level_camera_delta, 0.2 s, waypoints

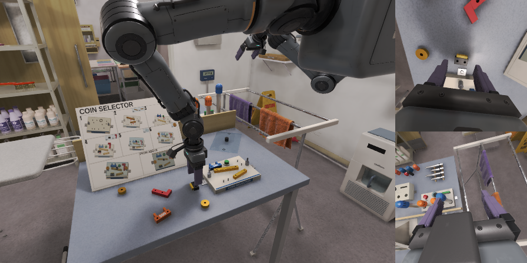R 259 128 1163, -27 72 64, 92 0 39, 94. L -20 491 609, 0 100 0, -37 0 93, 61. Base. Camera 547, -1 45 90, 100 2 0

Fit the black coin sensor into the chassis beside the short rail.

R500500500 L500514500500500500500 B500500500
